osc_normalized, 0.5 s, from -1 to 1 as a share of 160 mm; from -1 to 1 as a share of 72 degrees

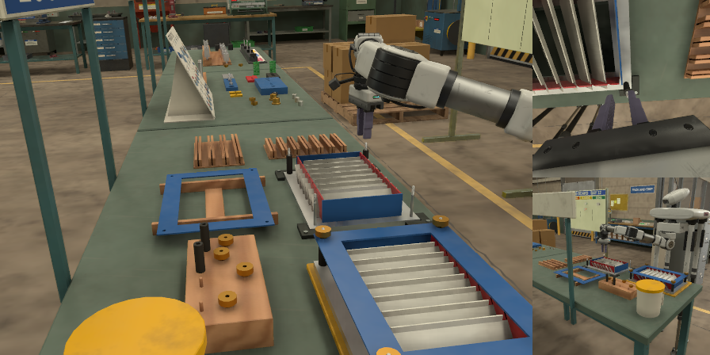R 481 -524 117, 1 0 -100, 15 -99 0, 25. Base. Camera 897 719 488, -11 -93 -36, -99 13 -3

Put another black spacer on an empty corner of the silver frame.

[0.478, 0.562, 0.038, 0.000, 0.000, 0.000, 0.50, 0.000, 0.000, 0.000]
